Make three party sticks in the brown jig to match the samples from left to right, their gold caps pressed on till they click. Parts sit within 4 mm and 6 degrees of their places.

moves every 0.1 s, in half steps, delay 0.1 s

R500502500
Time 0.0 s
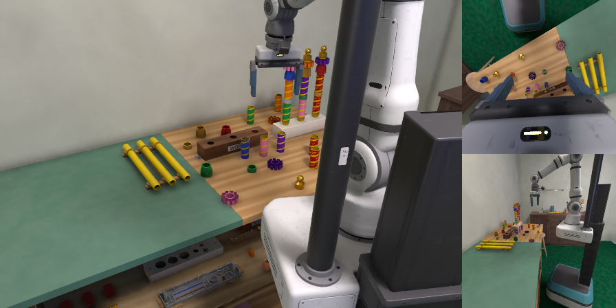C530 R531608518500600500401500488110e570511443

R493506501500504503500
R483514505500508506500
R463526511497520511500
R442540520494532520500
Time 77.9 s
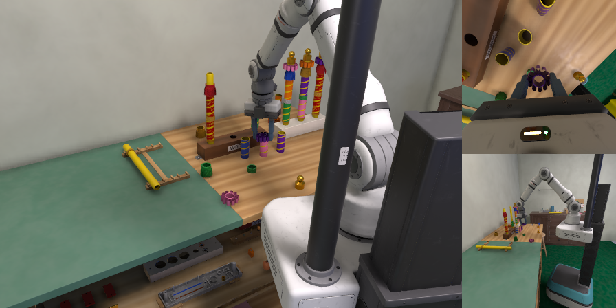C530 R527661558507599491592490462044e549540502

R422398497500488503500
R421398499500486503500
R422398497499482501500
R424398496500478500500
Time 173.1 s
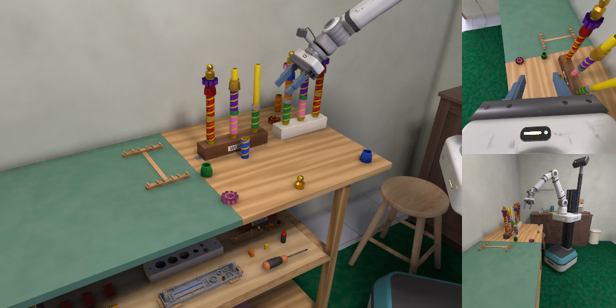C530 R540617557431569481468494594057e646523529

R486468644501520507490
R488468645500520506500
R489470644498520507500
R495470644496518510500
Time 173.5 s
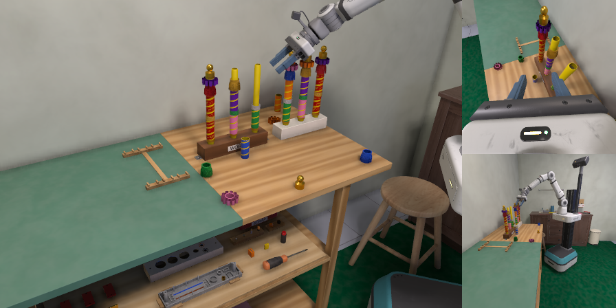C530 R537610587426567491481492598048e645527539

R500474644491518508500
R509480644487520507500
R516490643483520505500
R526506639480518505500
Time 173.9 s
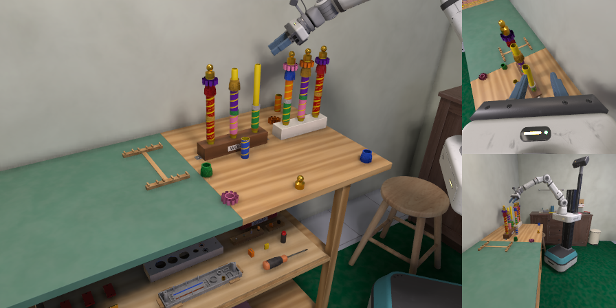C530 R538604616422562497494499600047e643534553

R533526638479516504500
R539550629483516503500
R542570618489516503500
R541590603494514503500
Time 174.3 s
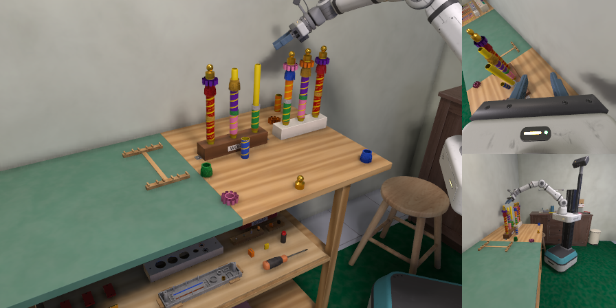C530 R545611643420560497506512599047e643548570

R538604594500514503500
R538616586507514502500
R538622577510512499500
R538626566511512497500
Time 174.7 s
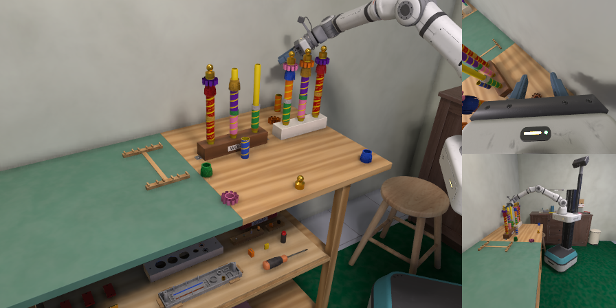C530 R553632662420559505515511598047e644563582

R534630559513512496500
R529624544511510495500
R521608533511508495500
R511578523
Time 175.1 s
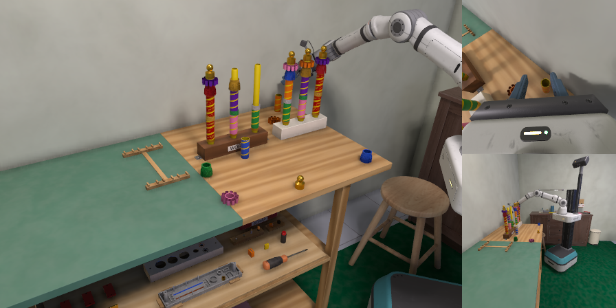C530 R560657673422561515522503598047e644578590

R501550510504502499500
R499524504501502499500
hold
hold
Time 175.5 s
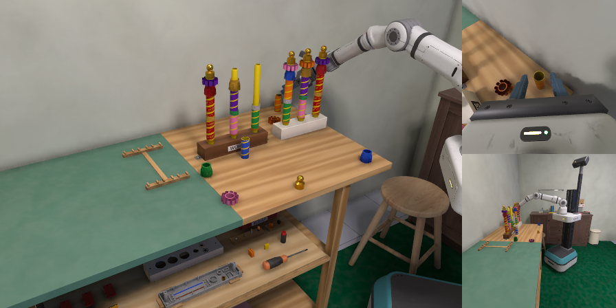C530 R560666675423561518524500597047e643586592

hold
hold
R490520501
R482540504
R476554504
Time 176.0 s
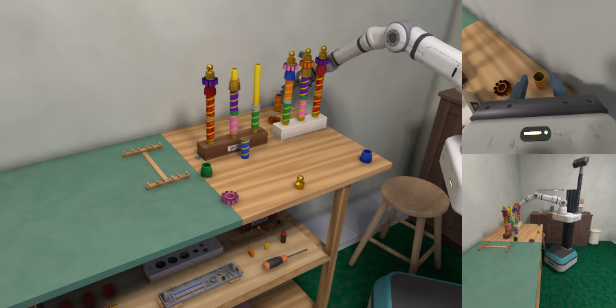C530 R559668675423562518524500597047e643587592

R477548505
R483536503
R489526503500500500477
R493516501
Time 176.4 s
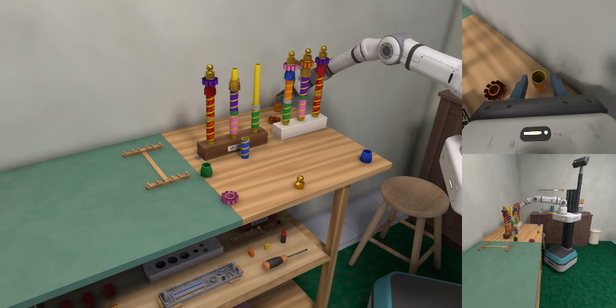C530 R555677676423562518524500597047e640598593

R497508500
hold
R500502500
hold
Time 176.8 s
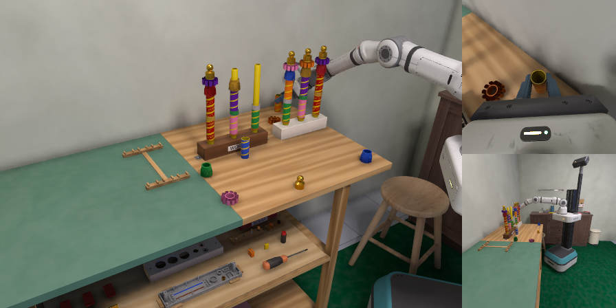C530 R554678676423562518524500597028e640600593

R500502500500500500494
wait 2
R500488500
R500470500
R499438496500496503500
R499414487497494503500
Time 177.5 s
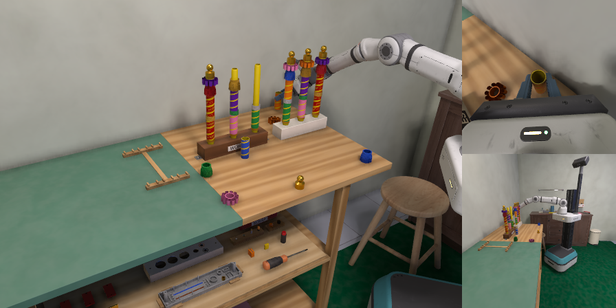C530 R554674676423562518523500597028e640598593

R499388479494492506500
R499374467493490507500
R495370457491488508500
R491372450491490508500
